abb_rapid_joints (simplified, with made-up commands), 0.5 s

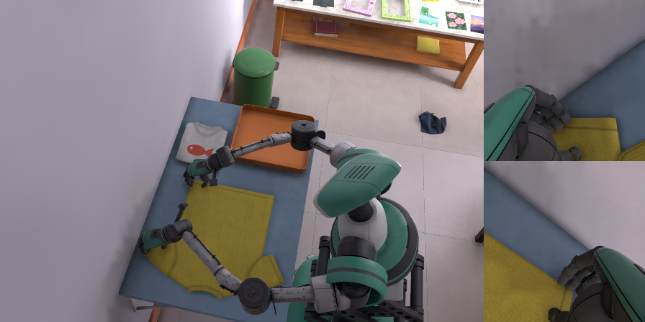R joints 83 40 -64 88 46 -71 45, 685 -172 28, 1 0 -100, 100 0 1, 32, tips 15 24 124, 21 70 125, 4 70 125, -12 71 122, -28 73 109. L joints 98 21 -83 58 56 -61 44, 759 111 22, 0 0 -100, -100 -1 0, 32, tips 15 -23 125, 21 -70 125, 4 -70 125, -12 -71 122, -28 -73 109. Torso joints 124. Base. Camera 347 862 1705, 9 -57 -81, -98 -21 4
T_ROB_R: MoveAbsJ [83.0,39.6,-63.8,87.9,45.6,-71.4,44.8], v10, fine, tool0;
T_ROB_R: g_MoveTo 31.5;
T_ROB_R: Set_thumb [15.2,23.6,124.5];
T_ROB_R: Set_index [21.0,69.9,125.1];
T_ROB_R: Set_middle [4.0,70.3,125.5];
T_ROB_R: Set_ring [-12.4,71.1,121.7];
T_ROB_R: Set_little [-27.6,73.1,109.1];
T_ROB_L: MoveAbsJ [98.3,20.6,-82.5,57.7,56.1,-60.9,43.9], v10, fine, tool0;
T_ROB_L: g_MoveTo 31.9;
T_ROB_L: Set_thumb [15.2,-23.4,124.5];
T_ROB_L: Set_index [20.9,-70.4,125.4];
T_ROB_L: Set_middle [4.1,-70.2,125.3];
T_ROB_L: Set_ring [-12.4,-70.9,121.7];
T_ROB_L: Set_little [-27.5,-73.2,109.1];
Set_torso [124.3];
Set_base [0.0,0.0,0.0];

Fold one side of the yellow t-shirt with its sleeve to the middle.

T_ROB_R: MoveAbsJ [81.9,39.3,-64.1,87.2,44.6,-70.0,45.0], v30, fine, tool0;
T_ROB_R: g_MoveTo 31.6;
T_ROB_R: Set_thumb [15.4,23.3,124.5];
T_ROB_R: Set_index [20.9,70.0,125.1];
T_ROB_R: Set_middle [4.1,70.2,125.7];
T_ROB_R: Set_ring [-12.4,71.0,121.8];
T_ROB_R: Set_little [-27.5,73.0,109.1];
T_ROB_L: MoveAbsJ [97.1,20.2,-82.7,56.7,55.5,-59.6,44.0], v30, fine, tool0;
T_ROB_L: g_MoveTo 31.4;
T_ROB_L: Set_index [20.9,-70.1,125.5];
T_ROB_L: Set_middle [4.1,-69.8,124.8];
T_ROB_L: Set_ring [-12.4,-70.8,121.7];
T_ROB_L: Set_little [-27.5,-73.0,109.1];
